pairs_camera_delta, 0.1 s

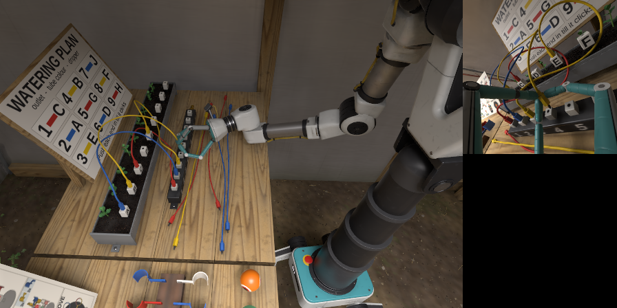R -209 -25 947, -92 37 -11, 3 36 93, 8, tips 0 -9 165, 12 8 168, -7 2 165. Base. Camera 786, 1 -66 -76

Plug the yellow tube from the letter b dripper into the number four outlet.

position x=-1 y=+9 z=-3 rotation rx=+0.4 ry=-0.3 rz=-0.4 grip=-8 thumb thumb_x=+0 thumb_y=+5 thumb_z=-2 index index_x=-9 index_y=-7 index_z=-6 middle middle_x=+6 middle_y=+0 middle_z=-2
